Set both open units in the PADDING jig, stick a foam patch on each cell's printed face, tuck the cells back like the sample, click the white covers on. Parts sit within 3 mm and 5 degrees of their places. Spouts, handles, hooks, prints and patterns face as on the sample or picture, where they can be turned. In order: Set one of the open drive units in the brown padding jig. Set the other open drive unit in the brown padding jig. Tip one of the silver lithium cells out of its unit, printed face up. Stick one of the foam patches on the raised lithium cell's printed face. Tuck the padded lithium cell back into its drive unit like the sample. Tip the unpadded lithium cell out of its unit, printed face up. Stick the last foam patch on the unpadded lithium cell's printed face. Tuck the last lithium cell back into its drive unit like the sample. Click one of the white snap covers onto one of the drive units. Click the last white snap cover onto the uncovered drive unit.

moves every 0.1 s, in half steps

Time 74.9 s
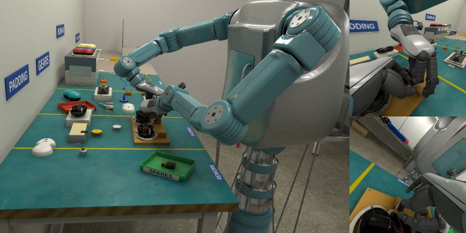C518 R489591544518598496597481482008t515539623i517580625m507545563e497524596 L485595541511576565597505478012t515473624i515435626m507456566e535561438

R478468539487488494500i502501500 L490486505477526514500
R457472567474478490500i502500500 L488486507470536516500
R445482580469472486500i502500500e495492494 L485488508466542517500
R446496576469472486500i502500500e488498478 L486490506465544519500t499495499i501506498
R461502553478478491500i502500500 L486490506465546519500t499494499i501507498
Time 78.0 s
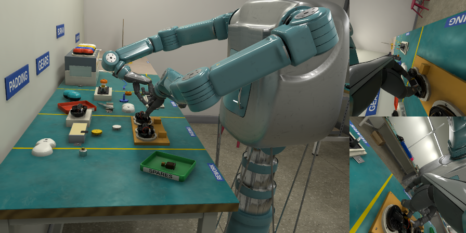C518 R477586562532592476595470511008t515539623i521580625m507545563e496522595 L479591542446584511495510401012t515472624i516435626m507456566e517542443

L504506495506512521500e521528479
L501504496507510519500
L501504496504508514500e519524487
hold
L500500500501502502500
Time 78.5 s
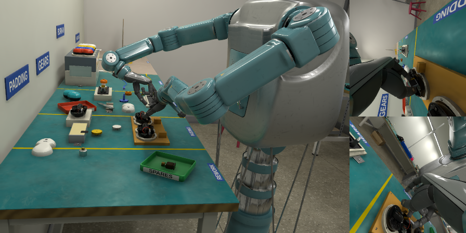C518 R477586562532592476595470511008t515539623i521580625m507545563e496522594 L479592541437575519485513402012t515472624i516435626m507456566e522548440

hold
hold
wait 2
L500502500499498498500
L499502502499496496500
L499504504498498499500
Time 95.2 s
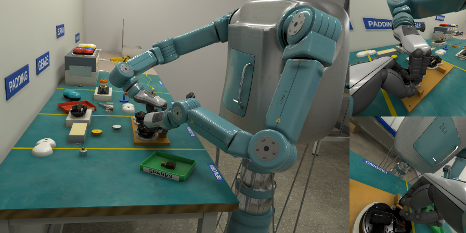C518 R492592508522597494595478477000t516542624i517552626m506545563e492533571 L491596505509573568599502484016t516475625i515431626m506456567e561569416

R502502501500492500500
R503502503500488500500
R504502501500490500500
hold
hold
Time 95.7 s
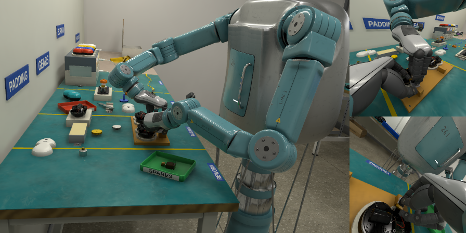C518 R493592508522597496596478483000t516541624i517552626m506545563e492533569 L491596505509573568599502484016t515475625i515431626m506456567e561569416

R502502501499496502500
R504504501499492502500
hold
hold
hold
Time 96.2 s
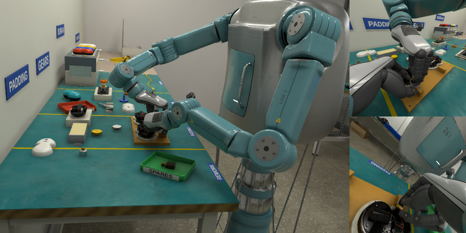C518 R493592509521598496597478487000t516541624i517552626m506545563e492533568 L491596505509573568599502484016t516475625i515431626m506456567e561569416

hold
hold
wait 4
R502504501500502500500
R500504500501506498500
R500504500501508498500
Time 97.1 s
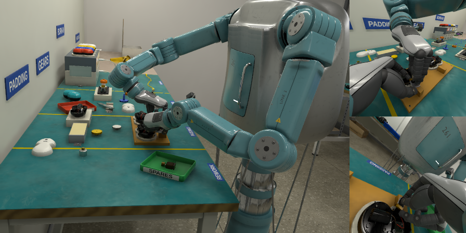C518 R493592508522597496596478484000t516542624i517552626m506545563e492533569 L491596505509573568599502484016t515475625i515431626m506456567e561569416

hold
hold
hold
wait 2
R502506501t502509498i501489496
hold
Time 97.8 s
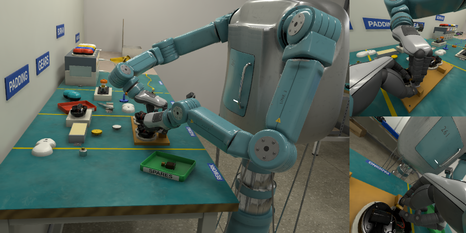C518 R493592509522597496596478483000t516542624i516553626m506545563e492533569 L491596505509573568599502484016t515475625i515431626m506456567e561569416

hold
hold
hold
Rt499496500i500503500
Rt499498500
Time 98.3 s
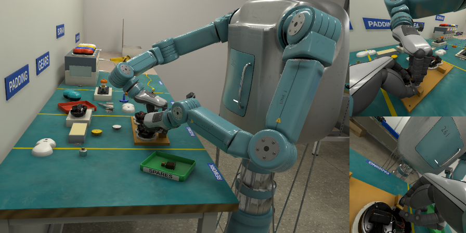C518 R493592509522597496596478483000t516542624i516554626m506545563e492533569 L491596505509573568599502484016t515475625i515431626m506456567e561569416

Rt499498499
Rt499495500i500503500
R502504499t498492502i499503500
hold
hold
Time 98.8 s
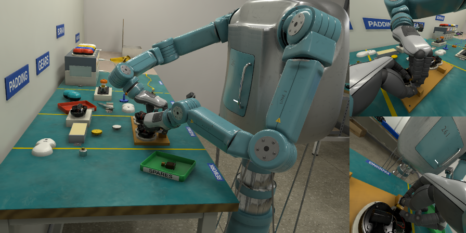C518 R493593509522597496596478483000t515542623i516557626m506545563e492533569 L491596505509573568599502484016t515475625i515431626m506456567e561569416

hold
hold
Rt500501500i500503500
hold
hold
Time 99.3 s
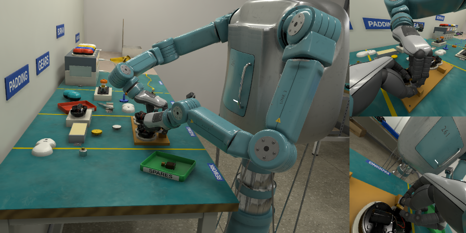C518 R493593509522597496596478483000t515543623i516559626m506545563e492533569 L491596505509573568599502484017t515475625i515431626m506456567e561569416

Rt500499500i499503500
hold
hold
Ri500503500
hold
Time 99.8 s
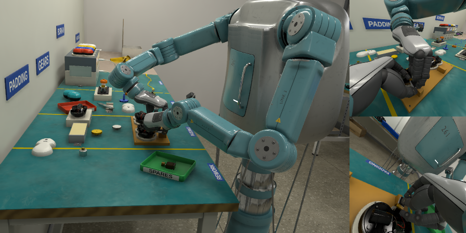C518 R493593508522597496596478483000t516542623i515562626m506545563e492533569 L491596505509573568599502484017t515475625i515431626m506456567e561569416

Ri500503500
Ri499504500
Ri499504500
Ri499505500
Ri499505500
